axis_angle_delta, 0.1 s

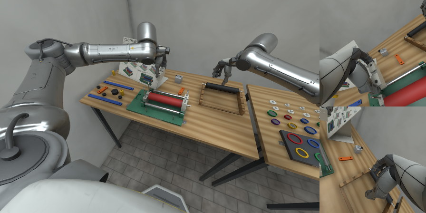R 759 -97 182, 0 0 -100, 87 50 0, 64, tips 12 11 134, 25 91 136, 7 91 136, -11 92 131. L 687 233 206, 2 -1 -100, -100 -1 -2, 78, tips 11 -5 134, 26 -99 135, 7 -99 135, -11 -47 60. Base. Camera 131 29 540, 63 24 -73, 35 -94 0

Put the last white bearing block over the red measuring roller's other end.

right position: 0.0 0.0 0.0; gripper: 6.4; thumb: 0.0 0.0 0.0; index: 0.0 0.0 0.0; middle: 0.0 0.0 0.0; ring: 0.0 0.0 0.0
left position: -4.2 3.0 0.0; rotation: -0.16 0.99 -0.04 0.8; gripper: 6.3; thumb: 0.2 -4.0 -0.6; index: -0.1 2.1 -0.1; middle: -0.1 2.0 -0.2; ring: 0.0 0.1 0.0
base: 0.0 0.0 0.0
